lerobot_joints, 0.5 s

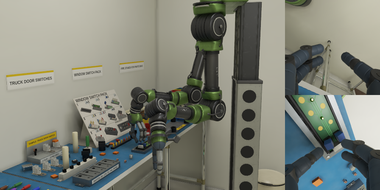R joints -38 10 90 -17 -92 -102, 431 86 51, -23 31 -92, -72 58 38, 30, tips 0 -24 145, 12 23 147, -12 22 146. L joints 48 -11 115 -32 -80 -127, 271 521 73, 0 0 -100, -22 98 0, 29, tips 0 24 145, 12 -23 146, -12 -23 146. Torso joints 668. Base. Camera 125 1670 545, 17 -97 -16, -98 -17 -1
{"right_j1.pos": -38.5, "right_j2.pos": 10.2, "right_j3.pos": 90.3, "right_j4.pos": -16.6, "right_j5.pos": -92.2, "right_j6.pos": -101.5, "right_grip.pos": 23, "right_thumb_x.pos": 0.0, "right_thumb_y.pos": -24.0, "right_thumb_z.pos": 145.1, "right_index_x.pos": 11.5, "right_index_y.pos": 23.0, "right_index_z.pos": 146.8, "right_middle_x.pos": -11.5, "right_middle_y.pos": 22.4, "right_middle_z.pos": 146.4, "left_j1.pos": 48.4, "left_j2.pos": -10.7, "left_j3.pos": 115.5, "left_j4.pos": -31.9, "left_j5.pos": -80.4, "left_j6.pos": -127.0, "left_grip.pos": 23, "left_thumb_x.pos": 0.0, "left_thumb_y.pos": 23.7, "left_thumb_z.pos": 145.2, "left_index_x.pos": 11.5, "left_index_y.pos": -22.8, "left_index_z.pos": 146.3, "left_middle_x.pos": -11.5, "left_middle_y.pos": -22.8, "left_middle_z.pos": 146.3, "t1.pos": 667.6, "forward.pos": 0.0, "left.pos": 0.0, "turn_left.pos": 0.0}

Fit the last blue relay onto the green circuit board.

{"right_j1.pos": -47.9, "right_j2.pos": 7.9, "right_j3.pos": 93.7, "right_j4.pos": -30.7, "right_j5.pos": -88.7, "right_j6.pos": -109.3, "right_grip.pos": 24, "right_thumb_x.pos": 0.0, "right_thumb_y.pos": -23.5, "right_thumb_z.pos": 144.7, "right_index_x.pos": 11.5, "right_index_y.pos": 23.8, "right_index_z.pos": 146.5, "right_middle_x.pos": -11.5, "right_middle_y.pos": 22.7, "right_middle_z.pos": 146.4, "left_j1.pos": 48.4, "left_j2.pos": -10.7, "left_j3.pos": 115.5, "left_j4.pos": -31.9, "left_j5.pos": -80.4, "left_j6.pos": -127.0, "left_grip.pos": 23, "left_thumb_x.pos": 0.0, "left_thumb_y.pos": 23.7, "left_thumb_z.pos": 145.1, "left_index_x.pos": 11.5, "left_index_y.pos": -23.1, "left_index_z.pos": 146.3, "left_middle_x.pos": -11.5, "left_middle_y.pos": -23.1, "left_middle_z.pos": 146.3, "t1.pos": 667.6, "forward.pos": 0.0, "left.pos": -0.1, "turn_left.pos": 0.0}
